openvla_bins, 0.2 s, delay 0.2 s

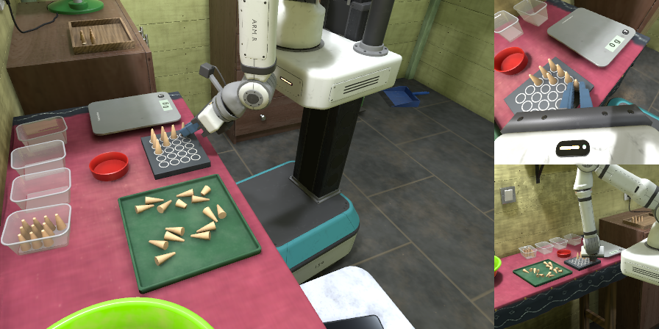R -143 -84 853, -73 32 60, 35 -58 73, 10. Base. Camera 506, 4 -78 -62

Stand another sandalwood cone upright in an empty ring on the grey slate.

128 128 128 128 128 128 42 128 128 128
